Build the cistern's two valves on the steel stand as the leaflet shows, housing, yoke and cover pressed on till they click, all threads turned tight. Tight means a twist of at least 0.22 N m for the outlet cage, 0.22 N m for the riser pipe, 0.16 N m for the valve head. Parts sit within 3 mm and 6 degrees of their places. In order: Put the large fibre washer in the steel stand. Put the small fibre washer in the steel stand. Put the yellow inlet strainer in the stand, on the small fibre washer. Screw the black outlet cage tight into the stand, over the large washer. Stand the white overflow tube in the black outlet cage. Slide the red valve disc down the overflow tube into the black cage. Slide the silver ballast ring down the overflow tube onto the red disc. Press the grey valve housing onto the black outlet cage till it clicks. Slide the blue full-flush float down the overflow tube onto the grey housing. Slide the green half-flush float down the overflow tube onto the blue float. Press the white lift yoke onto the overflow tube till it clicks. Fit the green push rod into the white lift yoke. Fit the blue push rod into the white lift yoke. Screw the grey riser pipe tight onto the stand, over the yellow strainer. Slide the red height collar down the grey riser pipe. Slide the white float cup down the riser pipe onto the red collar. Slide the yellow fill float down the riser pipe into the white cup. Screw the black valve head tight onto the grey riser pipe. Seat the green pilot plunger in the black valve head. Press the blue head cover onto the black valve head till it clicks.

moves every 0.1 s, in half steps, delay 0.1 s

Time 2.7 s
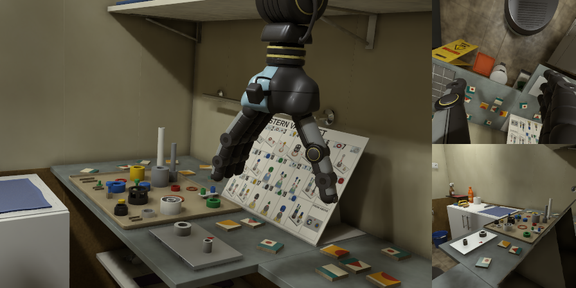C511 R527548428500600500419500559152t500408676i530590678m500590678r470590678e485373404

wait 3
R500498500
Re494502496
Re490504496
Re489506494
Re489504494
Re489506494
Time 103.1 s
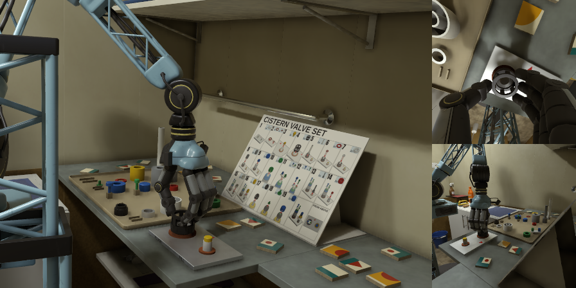C511 R486595515504600497578495438052t500464676i530530677m500539678r470530677e395451519

R503500501500602500500m500490498
R503500501500602500500t500505499m500491499
R504500498500600500500i500501500r500501500
R504500498498600501500t500504499e487564557
R504500498498598501500m500491498
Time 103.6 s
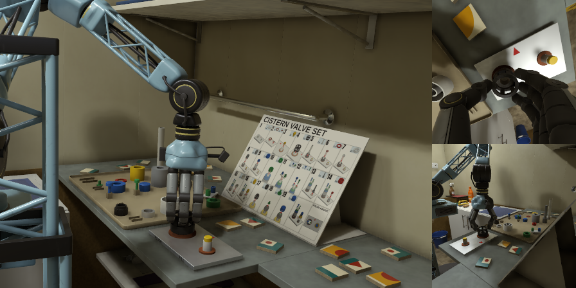C511 R487595515500600495499495400052t500464676i530529677m500539679r470529677e389466535

R501502497500598500500
R501500497500574500500t500505499m500490498
R502500499500538500500t500506499i500499500m500489498r500499500
R500500500t500508498m500489498
Ri500498500r500498500
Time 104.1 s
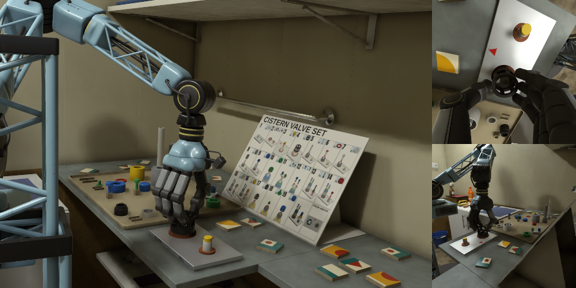C511 R487596515497600496437495423052t500464676i530530677m500539678r470530677e388478544

Ri500499500
Rt500505499m500492499r500499500
Rt500501500i500501500m500498500r500501500
Rt500499500m500501500
Ri500502500r500502500
Rt500499500i500502500m500501500r500502500
Rt500499500i500502500m500501500r500503500
Rt500496500i500504500m500503500r500504500
Rt500492500i500510501m500506500r500510501
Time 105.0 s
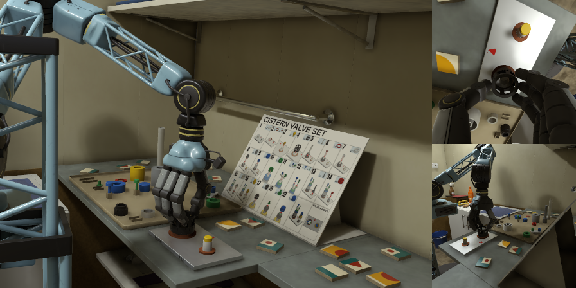C511 R487596515497600496436495424055t500462676i530531677m500541679r470531677e388478544

Rt500493500
Rt500496500i500508501m500502500r500507501
Ri500504500m500499499r500504500
Rm500498500
R500500500500492500500t500498500i500503500m500499500r500503500
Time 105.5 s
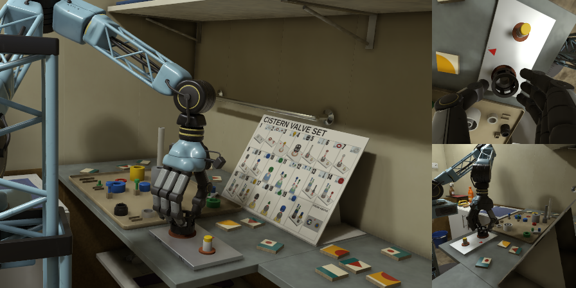C511 R487596515497600496436495424066t500456676i530541678m500546679r470540678e388478544

R499500498502460499500t500497500i500503500r500503500e498480486
R497500497504426498500
R497498497504408498500
R497498497504406498500e513438449
R497498499504406500500
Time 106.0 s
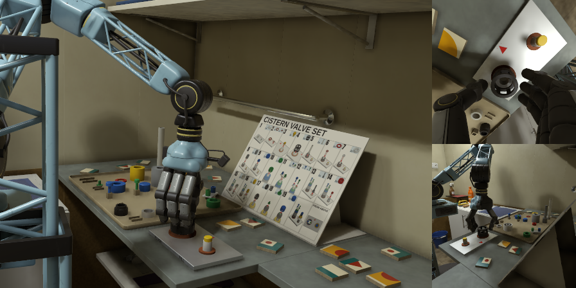C511 R487596515499600497473497404067t500454676i530544678m500544678r470544678e389470538

R498498501504404500500
R500498500504402500500e530444442
R499500498503400501500
R500500500501398502500
R502498499500396500500
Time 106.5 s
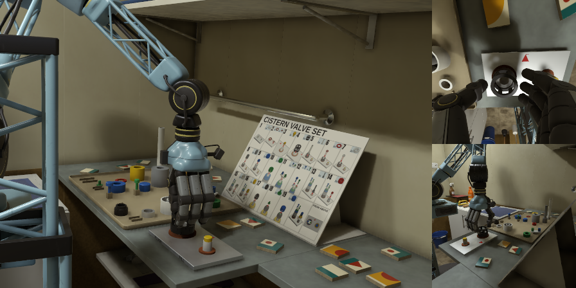C511 R486596515500600500556500417068t500453676i530544678m500544678r470544678e396455524

R500498500500394500500e530460442
R498500501500394500500
R500500500500394500500
R499498498501394502500
R499498498501392502500e531474450
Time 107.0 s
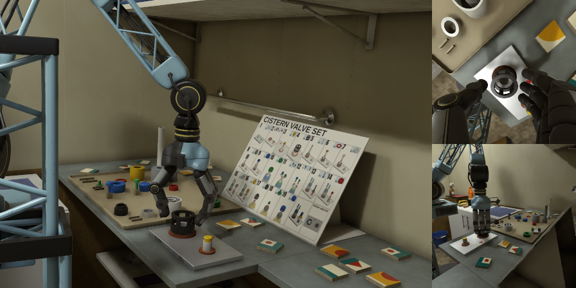C511 R486596515500600500599500486068t500453676i530544678m500544678r470544678e405445509

R499500498500392500500
R500500500500392500500
R500498500500394500500
R501498497501396502500
R499500498501398502500
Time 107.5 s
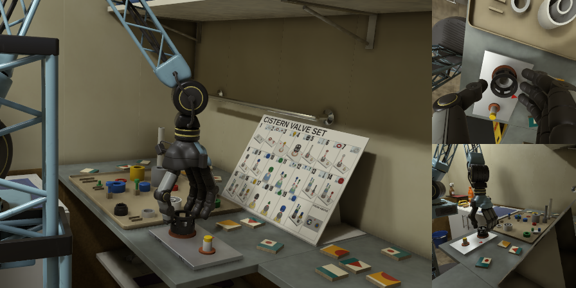C511 R487595514500600500561500579068t500453676i530544678m500544678r470544678e413439496

R500500500500398500500
R500500500500398500500e519492473
R502500499500398500500
R502500499501398502500t500501500i500499500m500499500r500499500
R502500499501398502500
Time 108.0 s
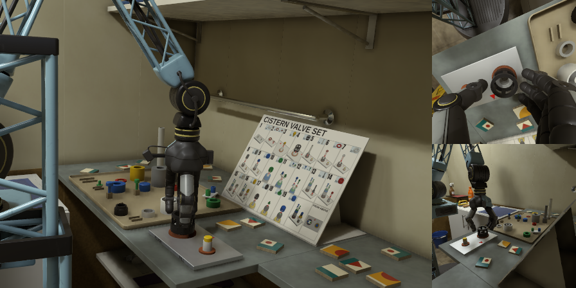C511 R486595514500600500484500599068t500453676i530544678m500544678r470544678e419436488

R502500499500398500500t500506500i500497500m500497500r500497500
R502500499500424500500t500503500i500497500m500496500r500497500
R502498499500462500500t500506500i500494500m500493500r500494500
Rt500505500i500491500r500492500
Rt500505500i500495500m500499500r500495500
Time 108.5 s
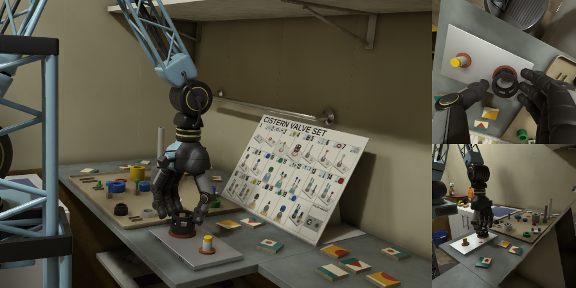C511 R487595514500600500418500557060t500457676i530541678m500541679r470541678e423435482

Rt500505500i500495500r500495500
Rt500505500i500496500r500496500
Rt500502499i500498499m500497499r500499499
R500500500t500507498i500497499m500494499r500497499
Rt500512497i500495499m500491499r500495499
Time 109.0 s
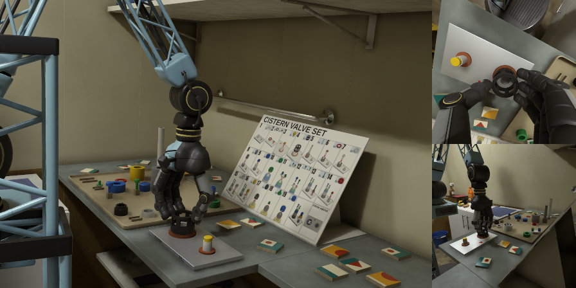C511 R487595514500600500418500557054t500463676i530533678m500540678r470534678e423435482

Rt500513497i500495499m500490498
R500500500500524500500t500514497i500494499m500489498r500494499
R497500499500562500500i500495499m500487498r500495499
R496500500500590500500m500486498
R496500500500600500500t500512497r500498500e476504530
